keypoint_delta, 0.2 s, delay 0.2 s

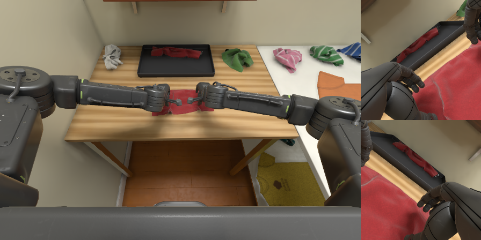R 82 526 458, -11 97 20, -1 -21 98, 49, tips 12 9 105, 18 70 105, 3 70 105, -11 71 102, -23 72 92. L -57 526 450, 10 97 21, 1 21 -98, 46, tips 13 -10 105, 18 -69 105, 4 -69 105, -11 -69 102, -23 -71 92. Base. Head 0 57. Camera 1436, 0 84 54, 100 0 0

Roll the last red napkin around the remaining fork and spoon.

R495495548506499458505511491t500490500i500510500m500510500r500510500l500509497 L498495547497498459497509490t500510500i500490500m500491500r501491500l500492498
